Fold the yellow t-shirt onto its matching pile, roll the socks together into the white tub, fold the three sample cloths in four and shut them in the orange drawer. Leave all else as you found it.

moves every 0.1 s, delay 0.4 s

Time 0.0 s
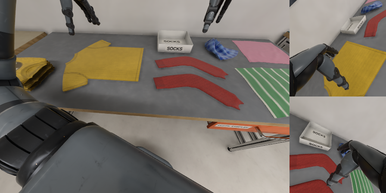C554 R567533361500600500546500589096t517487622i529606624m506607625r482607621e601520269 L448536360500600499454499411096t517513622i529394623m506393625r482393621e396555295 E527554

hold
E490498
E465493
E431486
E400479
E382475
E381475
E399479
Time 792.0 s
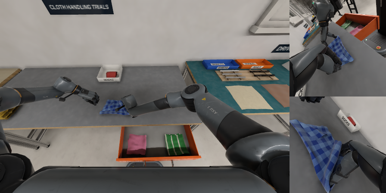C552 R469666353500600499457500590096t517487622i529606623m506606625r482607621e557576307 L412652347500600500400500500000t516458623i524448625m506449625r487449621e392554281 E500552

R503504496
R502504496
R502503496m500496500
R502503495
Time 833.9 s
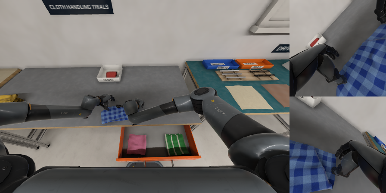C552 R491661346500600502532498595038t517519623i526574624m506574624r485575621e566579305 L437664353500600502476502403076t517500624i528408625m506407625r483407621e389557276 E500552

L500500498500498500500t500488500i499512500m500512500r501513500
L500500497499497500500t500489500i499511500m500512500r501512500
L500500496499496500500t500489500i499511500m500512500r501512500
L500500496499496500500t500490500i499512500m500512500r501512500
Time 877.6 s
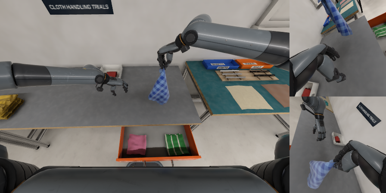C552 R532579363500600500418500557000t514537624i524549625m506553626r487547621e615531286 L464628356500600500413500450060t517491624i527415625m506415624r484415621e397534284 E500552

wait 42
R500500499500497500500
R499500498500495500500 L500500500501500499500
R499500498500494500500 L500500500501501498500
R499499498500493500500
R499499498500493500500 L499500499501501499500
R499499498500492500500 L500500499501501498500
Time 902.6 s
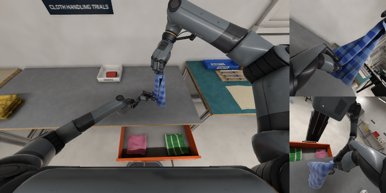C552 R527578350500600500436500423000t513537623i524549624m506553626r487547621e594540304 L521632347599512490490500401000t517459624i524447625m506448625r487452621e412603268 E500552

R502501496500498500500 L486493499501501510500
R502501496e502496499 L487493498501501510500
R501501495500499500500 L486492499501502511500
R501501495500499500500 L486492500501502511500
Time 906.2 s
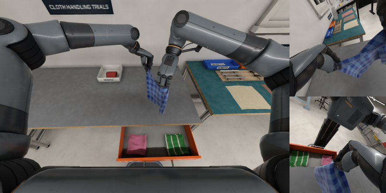C552 R533584331500600500453500412000t513537623i524548624m506553626r487547621e606541297 L511594375507599486410500456000t517458624i524447625m506448626r487452621e430526306 E500552

R501501496 L518496499503510501500
R501501496500499500500 L518495499503510501500
R501501496500499500500 L517495499503509501500
R501501496 L517496499503509500500
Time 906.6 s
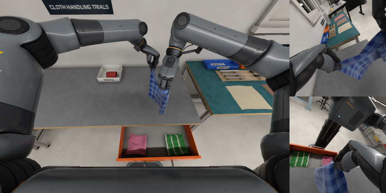C552 R533584329500600500455500411000t513537623i524548624m506553626r487547621e607541296 L519591375503600492404500472000t516458624i524447625m506448626r487452621e437527308 E500552

R501500496500499500500 L516496499503508500500
R501500497 L515497499502508500500
R501501497500499500500 L514497499502507500500
R501501497 L512498499502506500500
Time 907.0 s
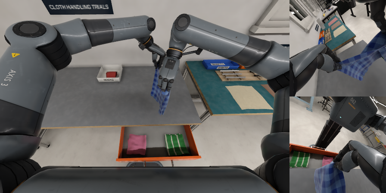C552 R534585327500600500457500410000t513537623i524548624m506553626r487547621e608542295 L526589375501600496401500486000t516458624i524447625m506448626r487452621e444529310 E500552

L507499500501504500500
hold
hold
hold
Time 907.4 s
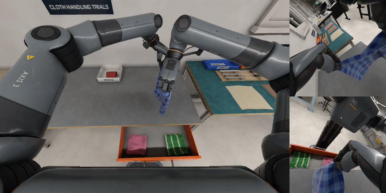C552 R534585326500600500458500409000t513537623i524548624m506553626r487547621e608542295 L533588375500600499400500497000t516458624i524447625m506448626r487452621e451531311 E500552

hold
hold
L500499499
hold
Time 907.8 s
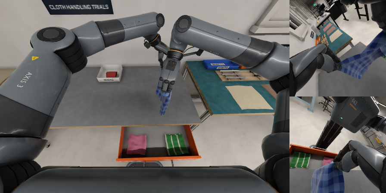C552 R534585326500600500458500409000t513537623i524548624m506553626r487547621e609542295 L534588375500600500400500500000t516458624i524447625m506448626r487452621e453532311 E500552

hold
hold
R500501500 L500501500
R500506500e500502500 L500506500e501502499
R500514499e500510500 L500514499e501510499
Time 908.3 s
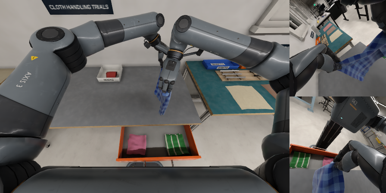C552 R534585326500600500458500409000t513537623i524548624m506553626r487547621e609542295 L534588375500600500400500500000t516458624i524447625m506448626r487452621e453532311 E500552

R500521500e500520500 L500521499e500519500
R500525500e500524500 L500525500e499524500
R500526500e500523500 L500525501e500524500
R500524500e500523500 L500523500e500523500
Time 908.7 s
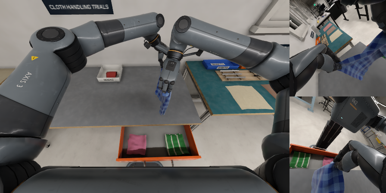C552 R534586326500600500458501409000t513537623i524548624m506553626r487547621e609541295 L534588375500600500400500500000t516458624i524447625m506448626r487452621e453532311 E500552

R500517500e500520500 L500517500e500520500
R500508499e500513500 L500509500e500513499
R500502499
hold
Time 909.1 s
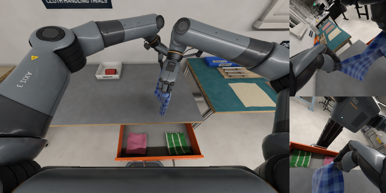C552 R534587326500600500458500409000t513537623i524548624m506553626r487547621e609541294 L534589375500600500400500500000t516458624i524447625m506448626r487452621e453532311 E500552

hold
hold
hold
hold
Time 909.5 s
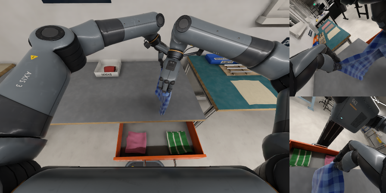C552 R534585326500600500458500409000t513537623i524548624m506553626r487547621e609541294 L534588375500600500400500500000t516458624i524447625m506448626r487452621e453531311 E500552

L500500499
hold
hold
hold
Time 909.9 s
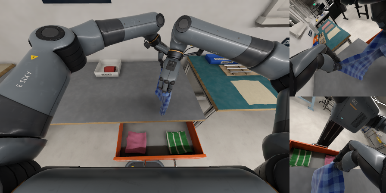C552 R534585326500600500458501409000t513537623i524548624m506553626r487547621e609541294 L534588375500600500400500500000t516458624i524447625m506448626r487452621e453531311 E500552

hold
hold
hold
hold
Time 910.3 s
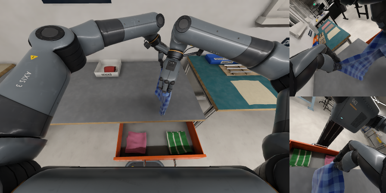C552 R534585326500600500458500409000t513537623i524548624m506553626r487547621e609541294 L534588375500600500400500500000t516458624i524447625m506448626r487452621e453531311 E500552

R494500501500503500500 L494499501
R487500502500507500500 L488499501
R483499502500510500500 L484499502
R481499502500512500500 L482500502500499500500
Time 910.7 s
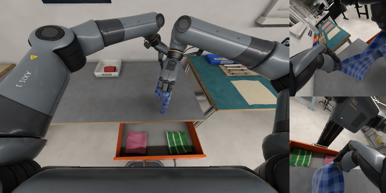C552 R534585326500600500458500409000t513537623i524548624m506553626r487547621e609541294 L534588375500600500400500500000t516458624i524447625m506448626r487452621e453531311 E500552

R480499502500513500500 L480500502
R479499502500513501500 L479499502
R477499502500514501500 L478499502e486496497
R476499503500516500500e495495503 L477499502500499501500
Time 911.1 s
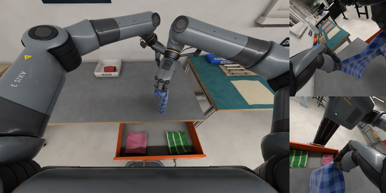C552 R529585326501600500448500415000t513537623i524548624m506553626r487547621e608541296 L529588376500600500400500500000t516458624i524447625m506448626r487452621e450531311 E500552

R474500502500517500500 L475499503
R473499501501517501500 L474499502500499500500
R473500501500517501500 L473500501500499500500
R472500501500518501500 L473499500500499500500
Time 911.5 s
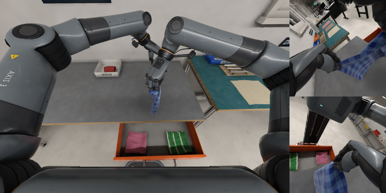C552 R519585327500600500431500427000t513537623i524549624m506553625r487547621e605541297 L520587377500600500400500499000t516458624i524447625m506448626r487452621e443530310 E500552

R471500500501518500500 L472500500
R471500500501518500500e492491504 L472500500500499500500e482497494
R471500500500519501500e490490505 L472500500
R471500499500519501500 L472500500500498500500
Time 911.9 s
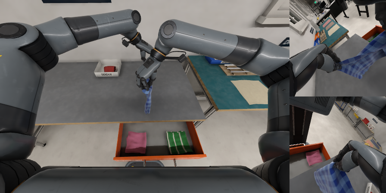C552 R508585328500600499415500448000t514537624i524549624m506553625r487547621e603539299 L508587377500600500400500497000t516458624i524447625m506448626r487452621e435529308 E500552

R471501499501518500500 L472501500
R472501500501518500500 L472500500
R472501500501518500500 L473501500499499501500
R474501500501518500500e485487505 L474501500499498500500e488499493
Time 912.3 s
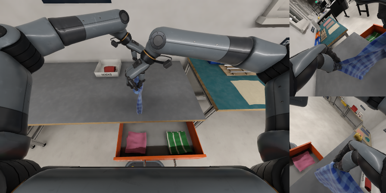C552 R495585328500600499404500473000t514537624i524549624m506553625r487547621e599537301 L496587377500600501400500495000t516458624i524447625m506448626r487452621e426529305 E500552

R476501499500517501500e485487504 L475501500500498500500e487497491
R477501499500516501500 L477501500500498500500
R479502500501515501500 L478502500500498500500
R481503500501514500500 L479503500500498500500
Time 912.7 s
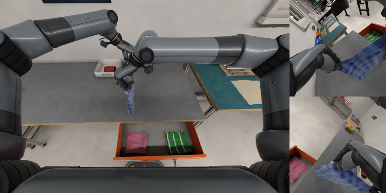C552 R483585328501600500400501499000t514537624i524549624m506553625r487547621e593533304 L484588377500600500400500493000t516458624i524447625m506448626r487452621e419530302 E500552

R482504500501513500500 L480504500500498501500
R484504500501512500500 L482503500500498501500
R487503500500511500500 L485503500500498500500
R489502500500509501500 L487503500
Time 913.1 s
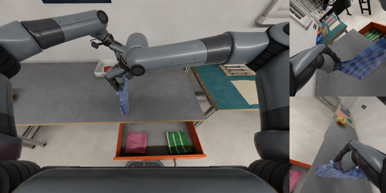C552 R473586328500600500403500523000t514537624i524549624m506553625r487547621e586528306 L474589377500600500401500490000t516458624i524447625m506448626r487452621e414530299 E500552

R493501500501505501500 L493502500500499500500
R498501500
hold
hold
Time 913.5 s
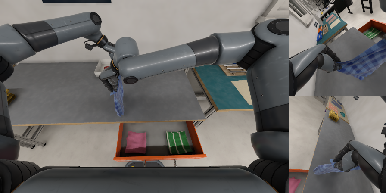C552 R467588328500600500408500539000t514537624i524549624m506553625r487547621e579528308 L467590377500600500401500487000t516458624i524447625m506448626r487452621e410531296 E500552

hold
hold
hold
R505504500499503499500e502498499 L504504500500499500500
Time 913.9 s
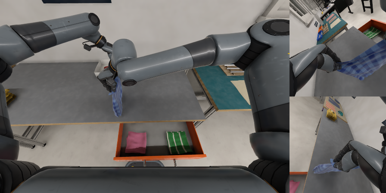C552 R465588328499600501409499542000t514537624i524549624m506553625r487547621e578528308 L465590377500600500401500486000t516458624i524447625m506448626r487452621e409531296 E500552

R510508499499505499500e506498498 L509508500
R512510499500506500500 L512511500500498500500
R513512500500507500500 L514512501e505500503
R515513500499507499500i499490496 L515513500500498500500
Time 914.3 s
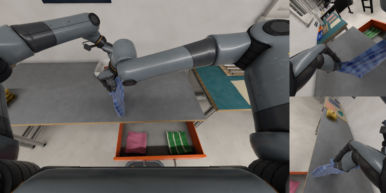C552 R465588328499600501409499542000t514537624i524549624m506553625r487547621e578528308 L466591377500600500401500486000t516458624i524447625m506448626r487452621e409531296 E500552

R516513499499506500500 L515512500501498499500
R517513499500506500500 L517513500
R519513499500506500500 L519513500500499500500
R521513500500505500500 L521514500500498500500
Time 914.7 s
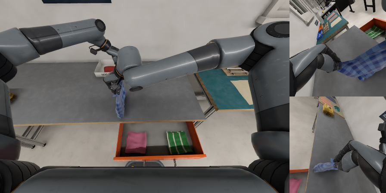C552 R471593328500600500414500551000t514537624i524549624m506553625r487547621e581529308 L471596377500600500401500483000t516458624i524447625m506448626r487452621e411532297 E500552

R522515500500505500500 L522514500
R523515500500506499500 L522515500500499500500e511502506
R523515499500506499500 L523515500500499500500
R523517499500506500500 L523516500501498500500
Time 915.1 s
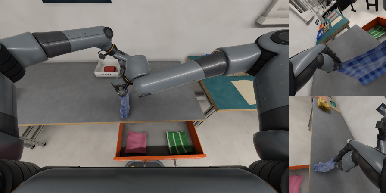C552 R479598328500600499419500558000t514537624i524549624m506552625r487547621e587532306 L479601378500600500402500481000t516458624i524447625m506448626r487452621e414533299 E500552

R523518500500506500500 L523517500501498500500
R523518500500506500500e517508491 L523518500500498500500
R524518499500506500500 L523518500500498500500
R524519499500506500500 L523518500501498500500e517505509
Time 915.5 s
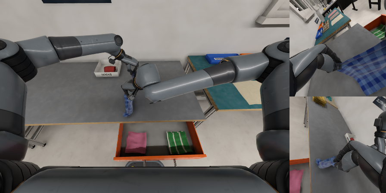C552 R488605328500600500424501565000t514537624i524549624m506552625r487547621e595536303 L488608378500600500402500479000t516458624i524447625m506448626r487452621e418535303 E500552

R524519499499506500500 L524519500501498500500e518505508
R524519500499507500500 L524519500501498500500e518506507
R523520500500507499500 L523519500500498500500
R523520499500506499500 L523518501500497499500
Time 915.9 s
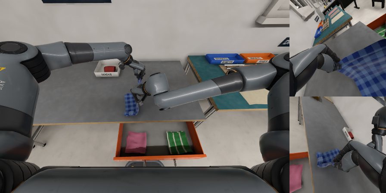C552 R499613328500600500430500571000t515537624i524549624m506552625r487547621e603540299 L498615377500600500403500476000t516458624i524447625m506448626r487452621e424538306 E500552

R523519499500507500500 L522520500
R522519499500507500500 L522519500501498500500
R522520499500507500500 L522519500501498500500
R522519500500506500500 L522519500501498500500
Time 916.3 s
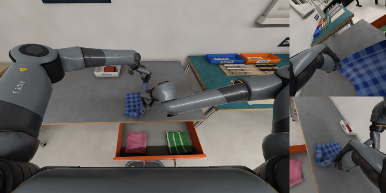C552 R509621328500600499437501578000t515537624i524549624m506552625r487547621e609545294 L509624377500600500404500474000t516458624i524447625m506448626r487452621e432541309 E500552

R521518500500506500500 L521518500500498500500e523508503
R521517500500505500500e509504489 L520516501500498500500e523509502
R521517499500504500500 L520515501501498500500
R520516499500504500500 L519516500
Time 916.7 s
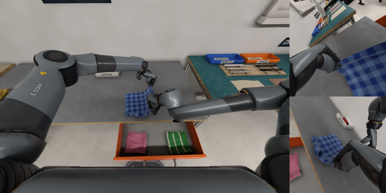C552 R518630328500600499446501584000t515537624i524549624m506552625r487547621e615551289 L518632377500600500404500471000t516458624i524447625m506448626r487452621e440546311 E500552

R518515499500504500500 L518515500501499500500
R517513500500503500500 L518514500500498500500
R517513500500502499500 L517512500
R516512500500502499500 L515511500
